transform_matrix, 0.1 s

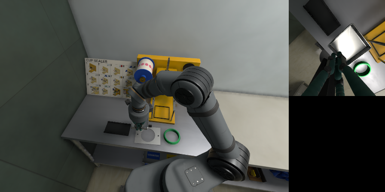R 383 83 129, 2 2 -100, 94 -33 1, 8. Base. Head -15 47. Camera 17 148 803, 66 -17 -73, -26 -97 0
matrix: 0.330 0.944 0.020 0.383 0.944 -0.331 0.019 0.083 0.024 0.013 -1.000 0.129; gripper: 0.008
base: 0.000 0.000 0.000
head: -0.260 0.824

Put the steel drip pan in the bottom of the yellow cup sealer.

matrix: 0.346 0.938 0.012 0.357 0.938 -0.346 0.021 0.039 0.023 0.004 -1.000 0.118; gripper: 0.000
